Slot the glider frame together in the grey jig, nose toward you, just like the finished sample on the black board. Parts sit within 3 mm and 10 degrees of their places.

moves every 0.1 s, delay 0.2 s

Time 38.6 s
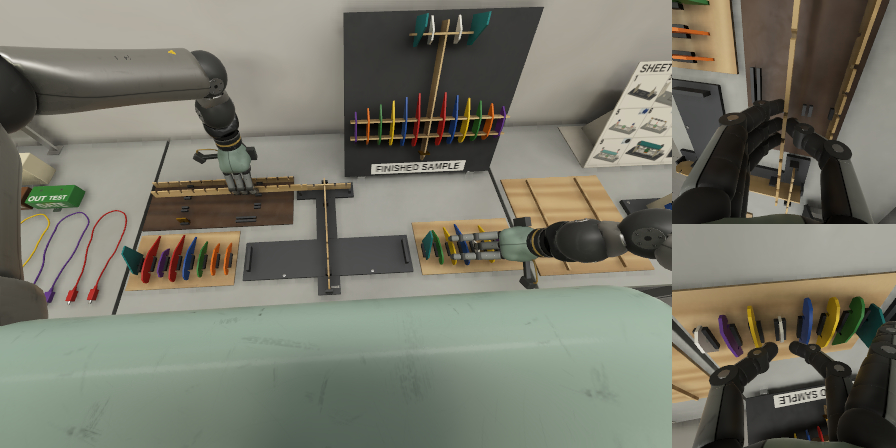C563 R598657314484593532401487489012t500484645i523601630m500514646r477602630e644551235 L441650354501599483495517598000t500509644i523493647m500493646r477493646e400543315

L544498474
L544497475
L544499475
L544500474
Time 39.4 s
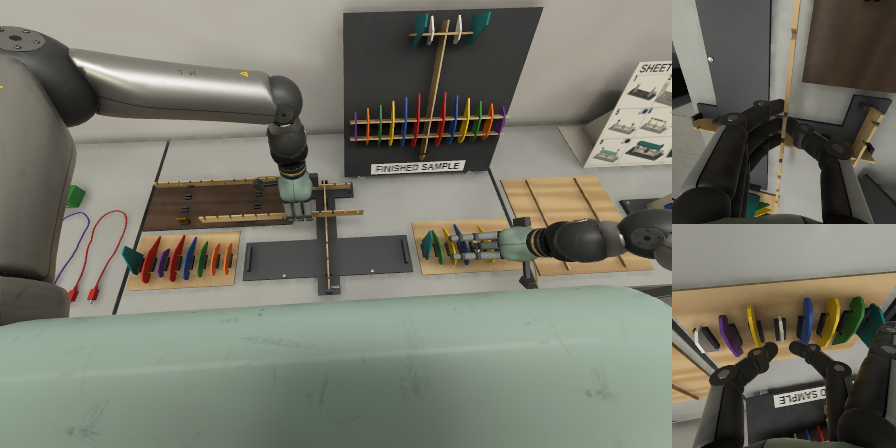C563 R598657314484593532401487489012t500484645i523601630m500514646r477602630e643551235 L480649333501598483495517598000t500509644i523493647m500493646r477493646e417547321

L543502476e538498507
L541501477e538497504
L531503481e529504502
L521505487499500499500e520506501
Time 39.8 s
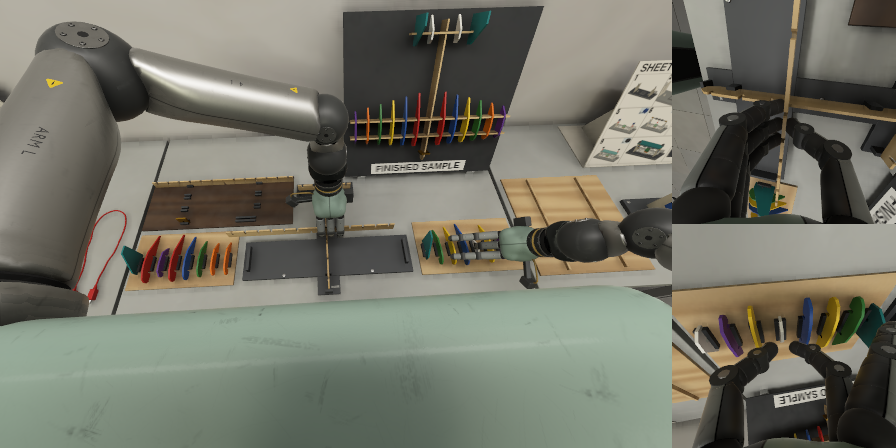C563 R597656314484593532401487489012t500484645i523601630m500514646r477602630e643552234 L500649322501598483495517598000t500509644i523493647m500493646r477493646e433547324

L510503494
L502501498
hold
hold
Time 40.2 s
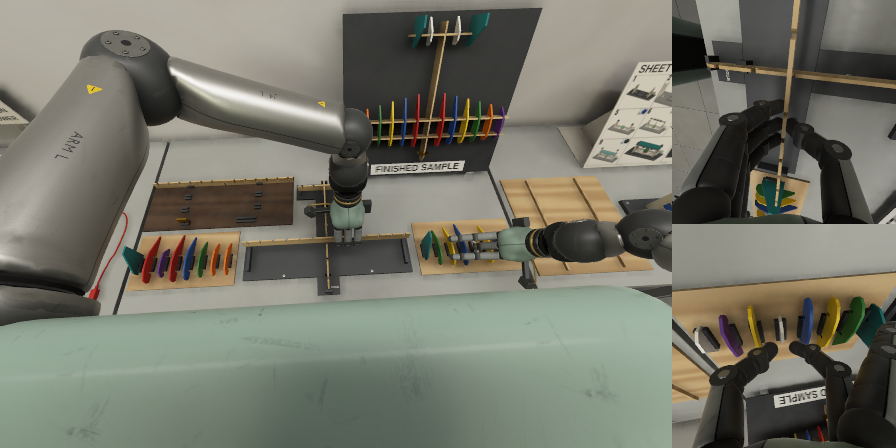C563 R597657314484593532401487489012t500484645i523601630m500514646r477602630e643552235 L506652319502598482495518598000t500509644i523493647m500493646r477493646e438549324

L499499498501500500500
L499501498504500501500
L499503497507500502500
L499504496506500502500
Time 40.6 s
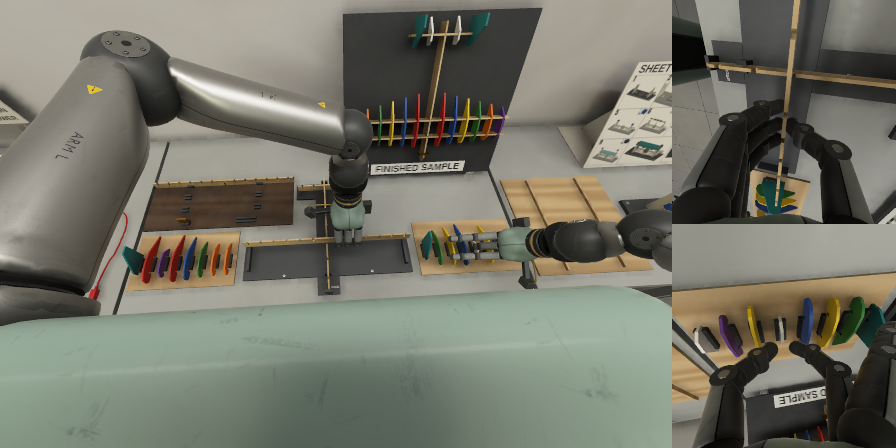C563 R597657314484593532401487489012t500484645i523601630m500514646r477602630e643552235 L506652319501599484494516599000t500509644i523493647m500493646r477493646e439549324

L499505498
L499505499
L499505499
L499505499
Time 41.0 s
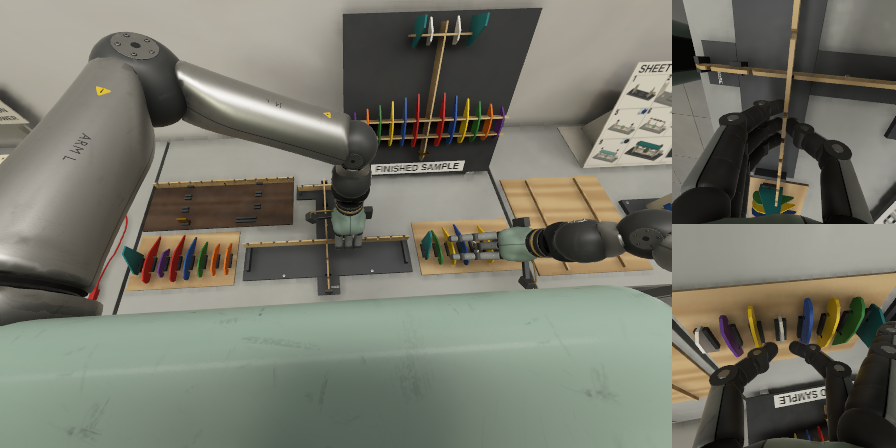C563 R597657314484593532401487489012t500484645i523601630m500514646r477602630e643552235 L506654318500599489494511599000t500509644i523493647m500493646r477493646e440550324

L499505499
L499505499
L499505499
L499505499
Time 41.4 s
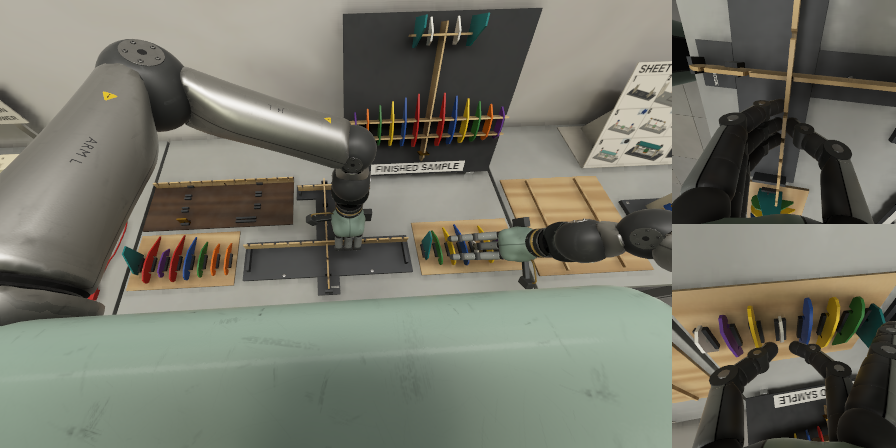C563 R597657314484593532401487489012t500484645i523601630m500514646r477602630e643552235 L506657318500599489494511599000t500509644i523493647m500493646r477493646e441552324

L499505499
L499504499
hold
hold
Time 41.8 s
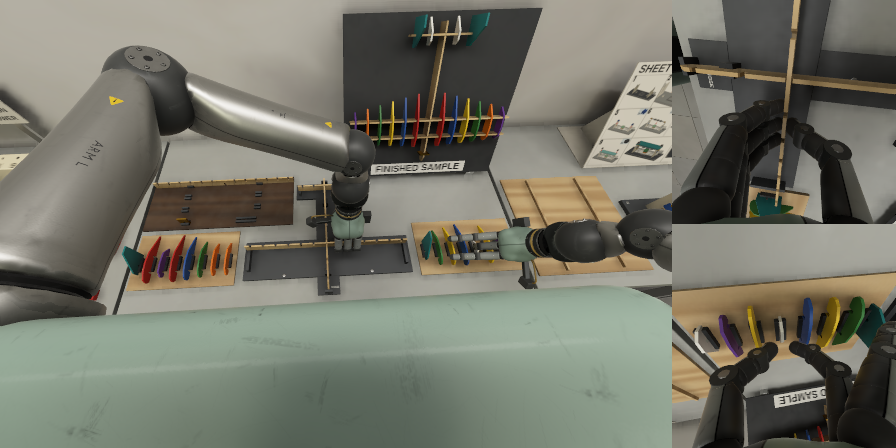C563 R597657314484593532401487489012t500484645i523601630m500514646r477602630e643552235 L505659318500599489494511599000t500509644i523493647m500493646r477493646e441553324

Lt500482491m500509496r500510496
L499499499t500492496i500505497m500504498r500505498
Lt500501500i500499500m500499500r500499500
hold
Lm500499500r500499500
Lt500501500i500499500m500499500
Lt500502500i500498500m500498500r500498500
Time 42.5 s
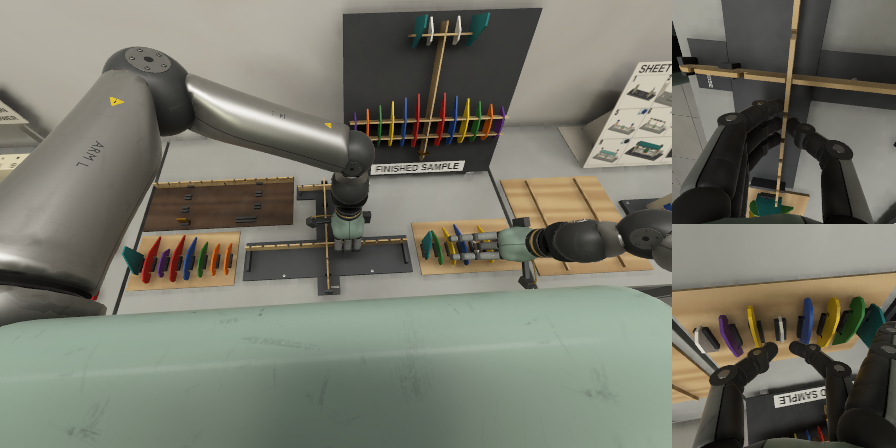C563 R597657314484593532401487489012t500484645i523601630m500514646r477602630e643552235 L505659318500599489494511599002t500511644i523492647m500491646r477491647e441553324

L500497499t500504500i500496500m500496500r500496500
L500489499
L497482500i500496500r500497500
L488484506m500498500r500498500
L478489514
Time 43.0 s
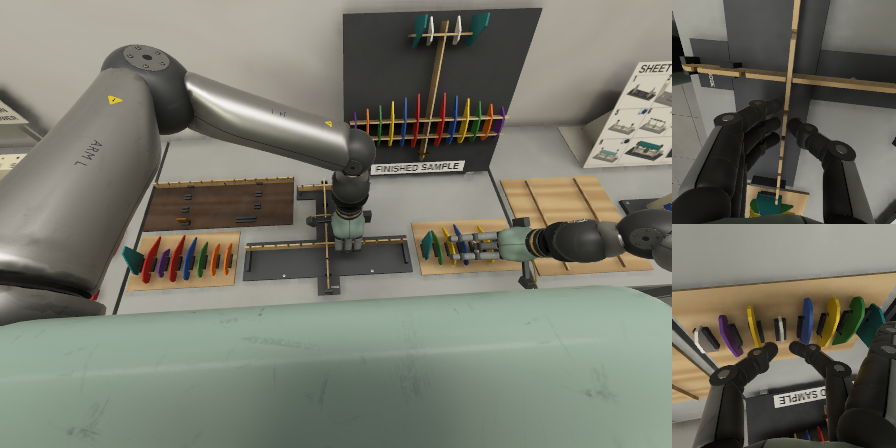C563 R597657314484593532401487489012t500484645i523601630m500514646r477602630e643552235 L506656318500599489494511599009t500514645i523488647m500488646r477488647e440551324

L467494521499500499500
L460496525
L457497528499500500500
L457498527499500500500
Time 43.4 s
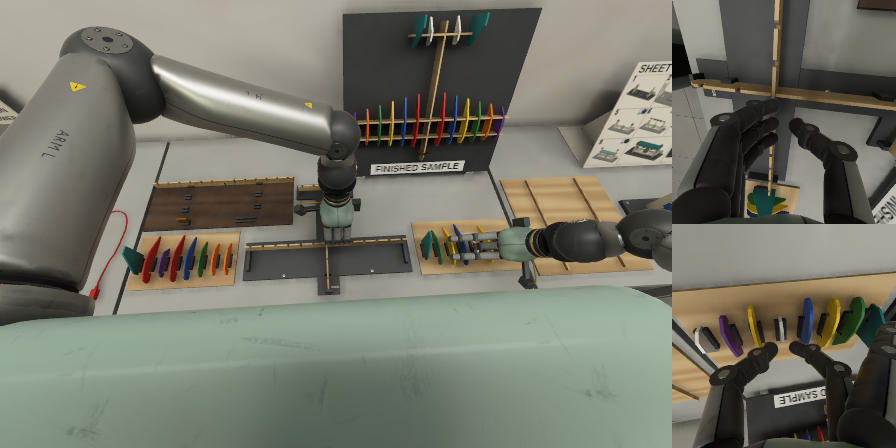C563 R597657314484593532401487489012t500484645i523601630m500514646r477602630e643552235 L495652326500599489494511599011t500515645i523486647m500486646r477487647e427547323

L457499527499500500500e474491495
L457500528499500500500
L458500527
L457501527499500500500
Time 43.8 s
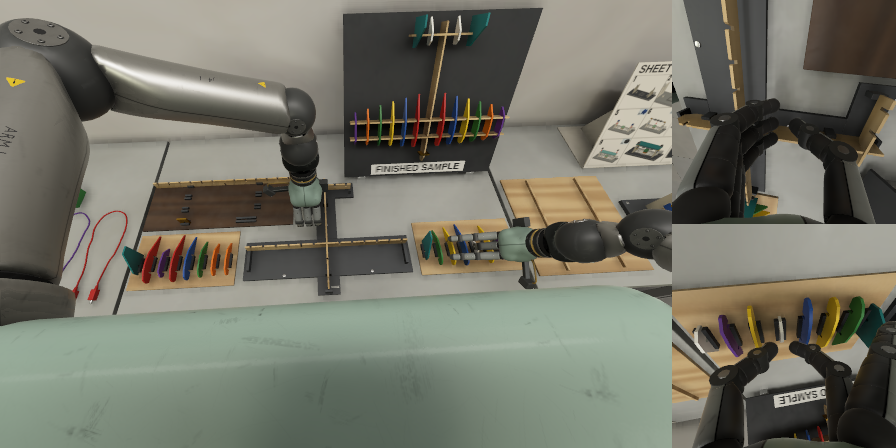C563 R598657314484593532401487489012t500484645i523601630m500514646r477602630e643552235 L476652338501599487494513599011t500515645i523486647m500486646r477486647e416544321

L457501528
L458501527
L457501528500500500500
L457502528499500500500
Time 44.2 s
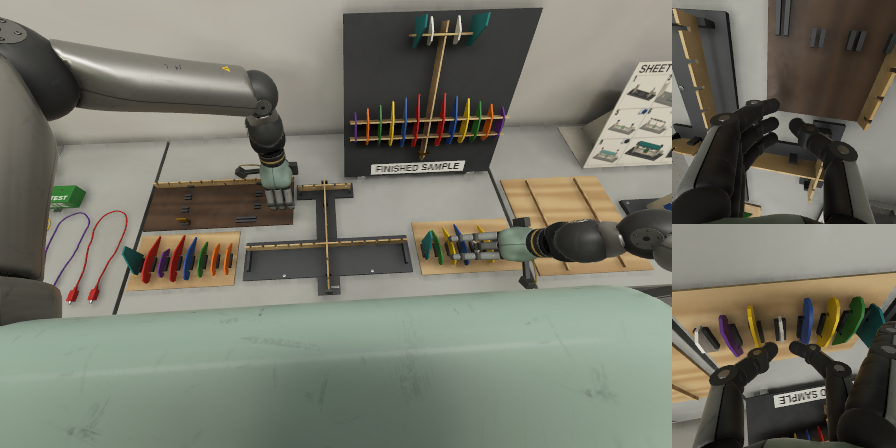C563 R598657314484593532401487489012t500484645i523601630m500514646r477602630e643552235 L458652351501599485494515599011t500515645i523486647m500486646r477486647e409543318

L458503527
L458504527499500500500
L458505527e508514503
L461506525
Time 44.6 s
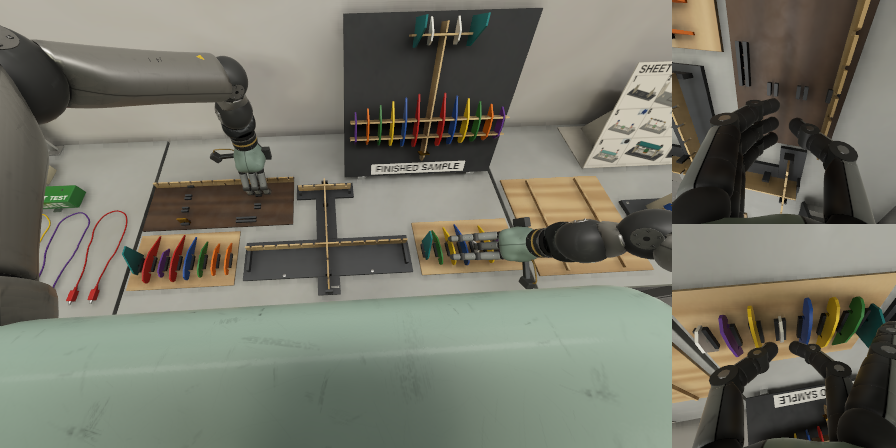C563 R598657314484593532401487489012t500484645i523601630m500514646r477602630e643552235 L439654363501599484494516599011t500515645i523486647m500486646r477486647e408545318

L468507519500500500500
L480506513
L490504505
hold
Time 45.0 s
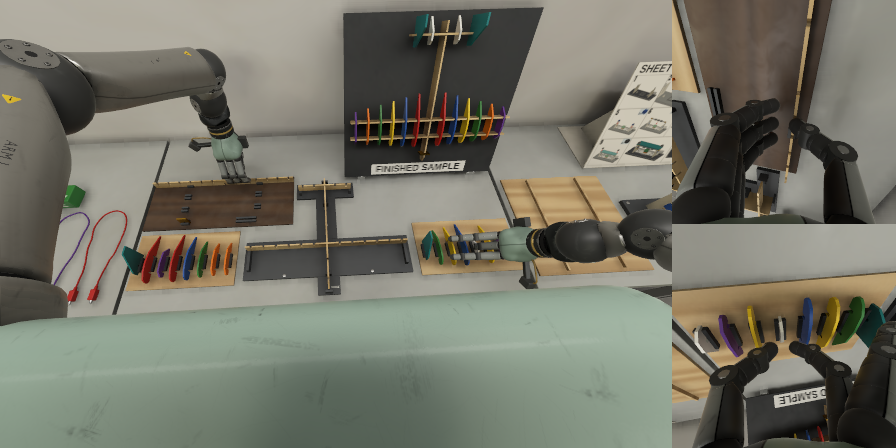C563 R598657314484593532401487489012t500484645i523601630m500514646r477602630e644552234 L425657373502598483495517598011t500515645i523486647m500486646r477486647e413551320

hold
hold
L499507498
L499514498
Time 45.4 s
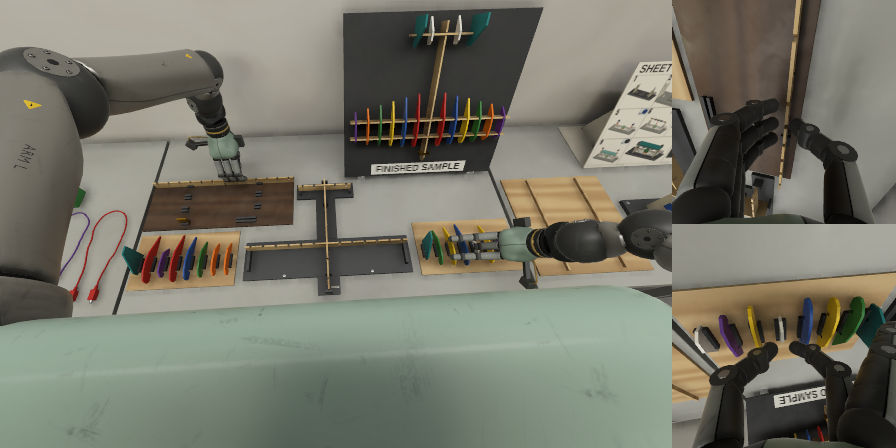C563 R598657314484593532401487489012t500484645i523601630m500514646r477602630e643552234 L423657374501599483495517598011t500515645i523486647m500486646r477486647e413551320

L499516498e507518501
L499512499e506516500
L499507498
hold
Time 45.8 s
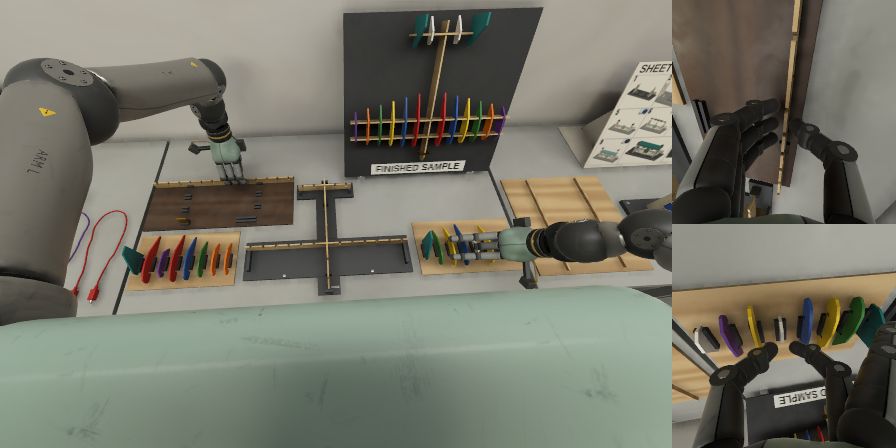C563 R598657314484593532401487489012t500484645i523601630m500514646r477602630e643552234 L423663374501599483495517598011t500515645i523486647m500486646r477486647e415556320

hold
hold
L499499500t500497500i500504500m500503500r500503500
Lt500496500i500506500m500505500r500505500
